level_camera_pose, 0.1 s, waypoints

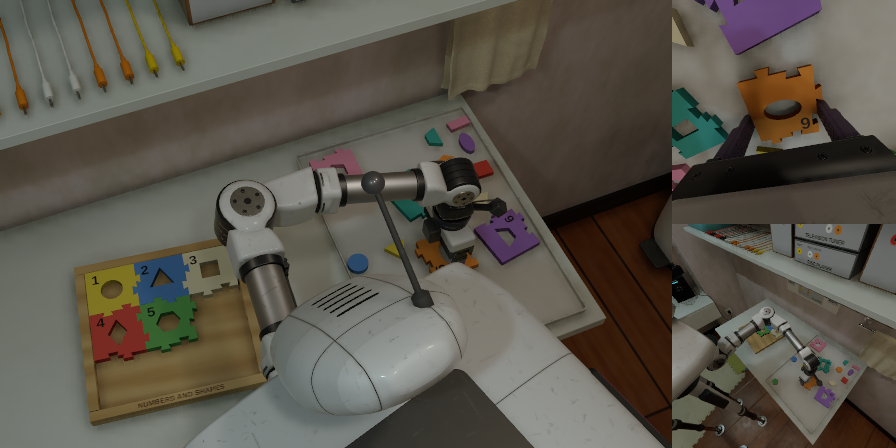R 208 1404 889, 0 100 1, 36 1 -93, 86. Base. Camera 1426, 0 83 56, 100 -1 0
R552851472500600501536501407086 B500500500

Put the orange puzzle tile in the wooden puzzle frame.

R552848472500600501536501407086 B499499500
